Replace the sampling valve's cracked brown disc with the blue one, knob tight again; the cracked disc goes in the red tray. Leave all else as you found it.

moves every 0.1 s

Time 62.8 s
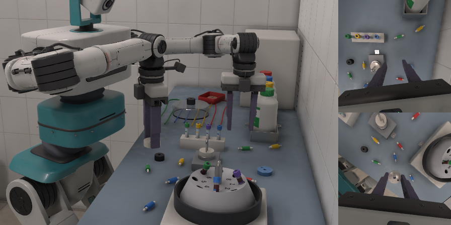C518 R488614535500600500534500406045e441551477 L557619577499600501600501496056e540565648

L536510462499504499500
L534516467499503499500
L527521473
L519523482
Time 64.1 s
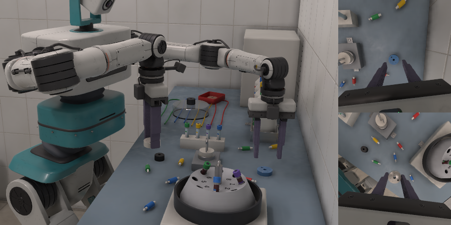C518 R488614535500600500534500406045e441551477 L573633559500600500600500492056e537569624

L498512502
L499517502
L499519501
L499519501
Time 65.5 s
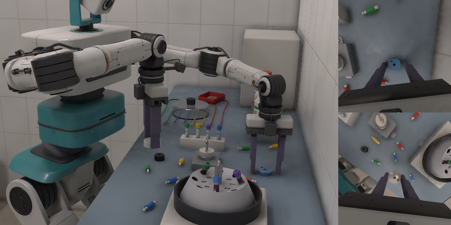C518 R488614535500600500534500406045e441551477 L573646559500600500600500492058e536575625

hold
L500500500500500500460
L500500500500500500490
L500493500500500500490
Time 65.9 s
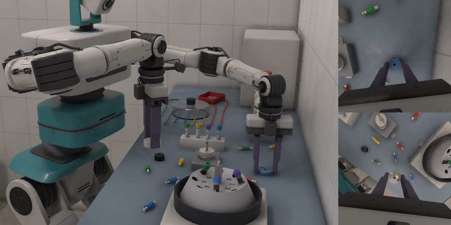C518 R488614535500600500534500406045e441551477 L573646559500600500600500492045e536575625

L500481500500500500490
L499469501500492500500
L497461501500477500500
L493459502500465500500
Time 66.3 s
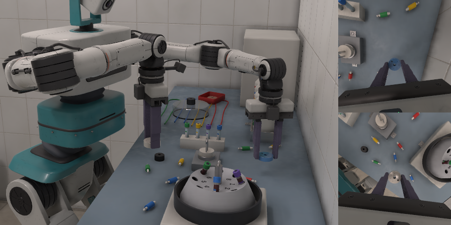C518 R488614535500600500534500406045e441551477 L572632560500600500599500515045e537570626

L487462504500458500500
L482469506500454500500
L478475508500453501500
L474483509500453501500
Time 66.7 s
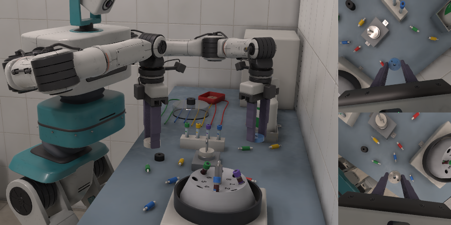C518 R488614535500600500534500406045e441551477 L563619563500600500567500574045e538564632

L472489509501453501500e502494516
L471494509500453501500
L470497510500453501500
L469500511500453501500
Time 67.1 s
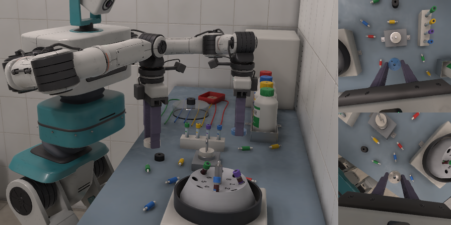C518 R488614535500600500534500406045e441551477 L550617567500600499503501600045e540563640

L468500510501453501500
L468501510501455501500
L469502510500460501500
L471504510500466501500
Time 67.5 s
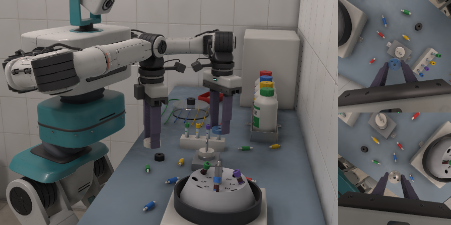C518 R488614535500600500534500406045e441551477 L537618572500600499443501582045e540564645

L474506509501472501500
L481507506501480500500
L489508503500487500500
L494507502500493501500
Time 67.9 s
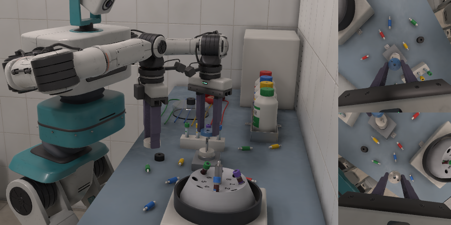C518 R488614535500600500534500406045e441551477 L530621574500600500423500564045e540566647

hold
hold
hold
L501503499500499500500
L501507498500498500500
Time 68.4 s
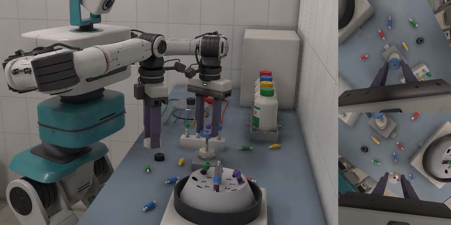C518 R488614535500600500534500406045e441551477 L529622574499600500422499563045e540566647

L501509498
L500507500
L500504500
hold
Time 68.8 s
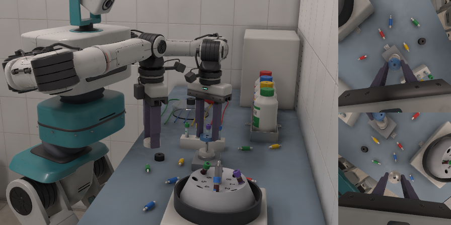C518 R488614535500600500534500406045e441551477 L529625574499600500422499562045e540568647

hold
L500500500499500499500
hold
L500499500500500500500
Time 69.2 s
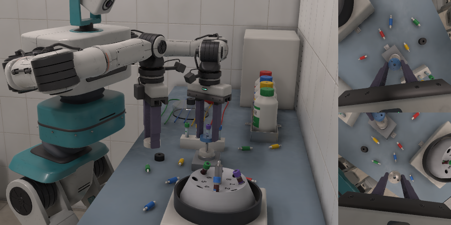C518 R488614535500600500534500406045e441551477 L529625574500600500422500562045e540568648

hold
L500501499
L500507500
L500513500
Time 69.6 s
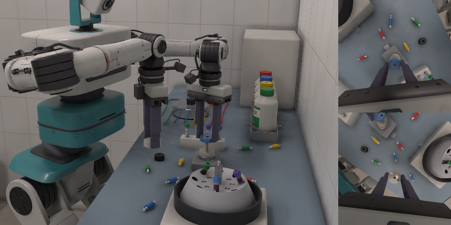C518 R488614535500600500534500406045e441551477 L529626574500600500422500562045e540568647

L500515500
L500515500
L500513499
L500510499
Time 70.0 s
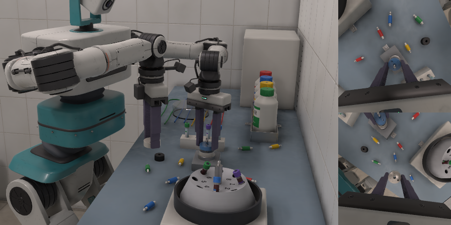C518 R488614535500600500534500406045e441551477 L529632574500600500422500562045e540571648

L500505500
L500502500
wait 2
L500501499500500500517
hold
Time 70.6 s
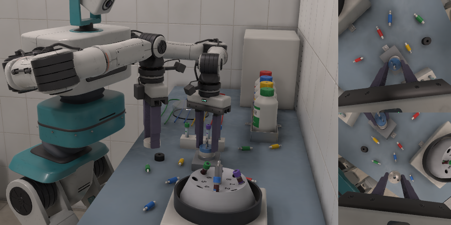C518 R488614535500600500534500406045e441551477 L529634574500600500422500562045e540572648

hold
hold
hold
hold
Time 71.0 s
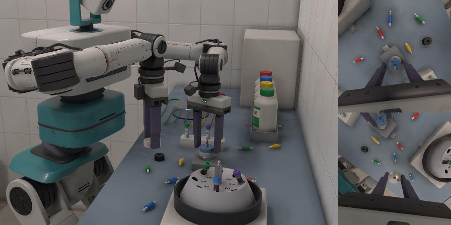C518 R488614535500600500534500406045e441551477 L529634573500600500422500562062e540572648

L500495501
L500487501
L500478500
L500470500
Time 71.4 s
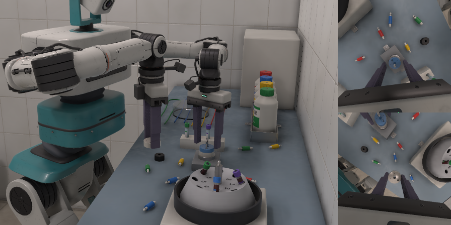C518 R488614535500600500534500406045e441551477 L529629574500600500422500562062e540570648

R504500503 L501467506
R509500509 L504469519
R518501518 L507477532
R527501526 L509487542
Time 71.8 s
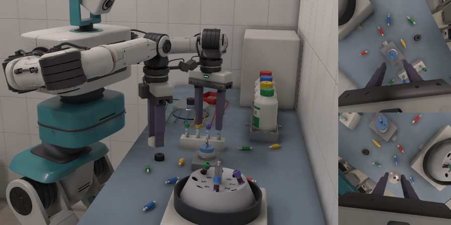C518 R492615539500600500534500406045e446551480 L531616581500600500422500562062e540564654

R534502532 L510494548
R538502536 L509498550
R539502538 L509500550e484500547
R540502538 L510500549e480499547
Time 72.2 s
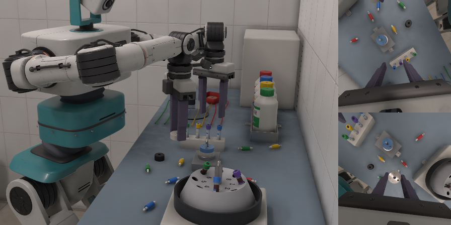C518 R508615554499600500534500406045e463551495 L536614603500600499422501562062e534565676

R539502537 L509500547
R535504534 L508501543
R530505529 L508500536
R524508523 L506500530
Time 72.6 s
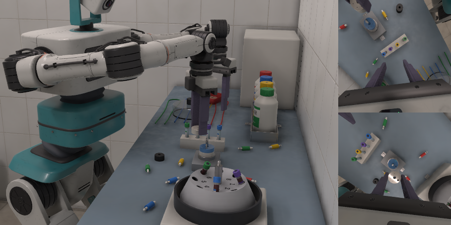C518 R524617569499600500534500406045e474552514 L540614621500600499422501562062e525565693

R518510515 L504500523
R511510508 L503500515
R505507504 L502500508
L501500503
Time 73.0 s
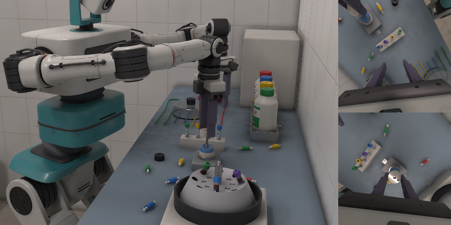C518 R529621574500600500534500406045e476555520 L541614629500600500422500562062e520565699

R500501500
hold
hold
R500503500
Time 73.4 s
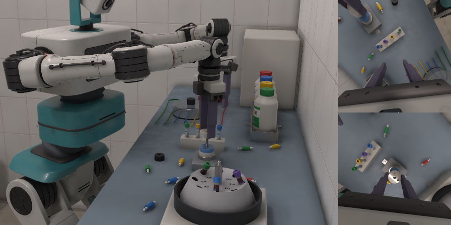C518 R529622574500600500534500406045e476555520 L541614629500600500422500562062e520565699

R500507500
R500509500
R500507500
R500504500
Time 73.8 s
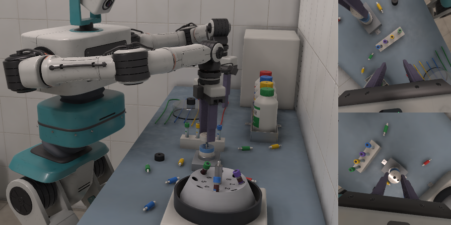C518 R529625574500600500534500406045e477557520 L541614629500600500422500562062e520565699

R500501501500501500500
hold
hold
R500506500
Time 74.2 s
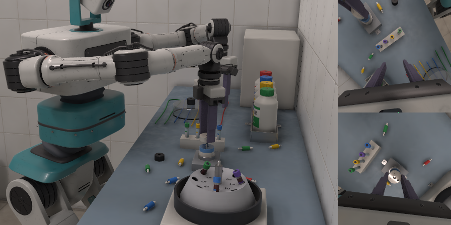C518 R529625574500600500533500406045e477557520 L541614629500600500422500562062e520565699

R500512500
R500514500
R500511500
R500506500
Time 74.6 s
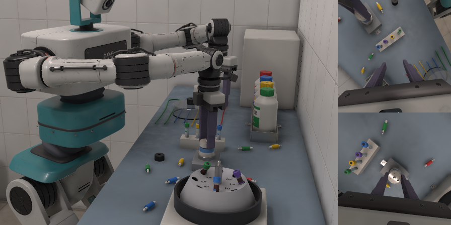C518 R529630574500600500533500406045e477560520 L541614629500600500422500562062e520565699

hold
hold
R500501500500500500517
hold
hold
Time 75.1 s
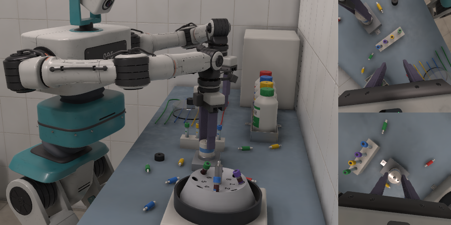C518 R529631574500600500533500406059e477560520 L541614629500600500422500562062e520565699

hold
R500497500
R500491500
R500483500
